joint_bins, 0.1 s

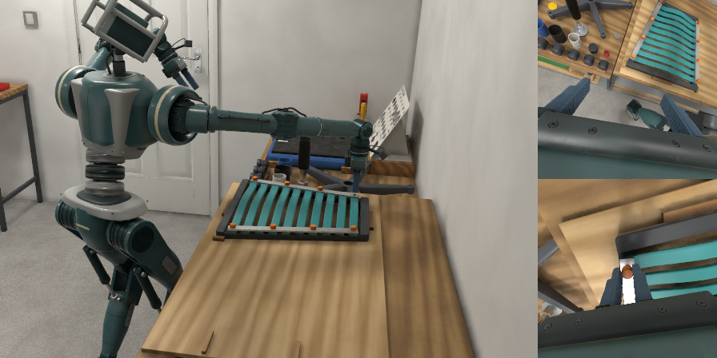R joints 84 57 -98 35 -81 80 42, 495 -615 875, -1 0 -100, -91 -41 0, 17. L joints 109 29 -71 125 -82 73 -135, 323 -36 1160, 26 -54 -80, -86 -51 7, 110. Torso joints 382. Base. Camera -1173 -1341 1641, 77 50 -38, 55 -83 3

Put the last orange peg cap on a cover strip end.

126 127 128 126 129 127 127 0 128 128 128 128 128 128 128 255 128 128 128 128
